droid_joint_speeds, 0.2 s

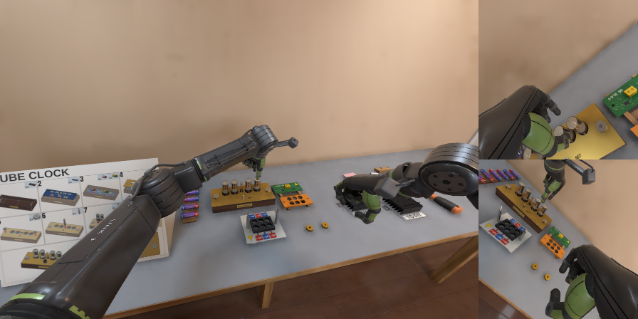R joints 90 59 -74 113 81 -72 25, 480 -198 977, -1 -1 -100, 86 51 -1, 17, tips 17 24 106, 17 70 108, 6 44 74, -10 41 66, -22 39 60. L joints 84 10 -71 62 40 -88 67, 666 69 931, 2 1 -100, -94 -35 -2, 21, tips 15 -22 124, 15 -72 125, 7 -43 73, -9 -40 65, -21 -39 58. Torso joints 335. Base. Camera 111 17 1327, 84 18 -52, 21 -98 0

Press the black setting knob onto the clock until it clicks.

[0.00, 0.00, 0.00, 0.00, 0.00, 0.00, 0.00, 0.82, 0.000, 0.000, 0.000, 0.000, 0.000, 0.000, 0.000, 0.000, 0.000, 0.000, 0.000, 0.000, 0.000, 0.000, 0.000, -0.04, 0.56, 0.09, 0.90, 0.15, -0.04, -0.34, 0.84, 0.001, 0.011, 0.000, 0.001, 0.002, -0.004, 0.000, -0.001, 0.007, 0.000, 0.003, 0.005, 0.000, 0.000, 0.000, 0.000, 0.000, 0.000, 0.00]
